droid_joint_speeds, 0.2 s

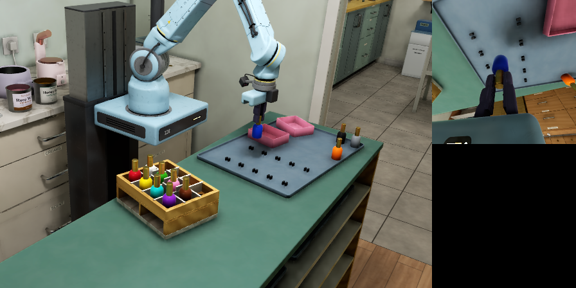R joints -19 32 -33 109 9 53 -32, 530 -47 1027, 0 0 -100, 16 99 0, 14. Torso joints 580. Base. Camera 1105 -1252 1524, -47 78 -41, 84 54 7

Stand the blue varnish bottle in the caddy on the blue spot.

[0.40, -0.07, -0.12, 0.07, 0.04, 0.02, -0.07, 1.00, 0.000, 0.000, 0.000, 0.00]
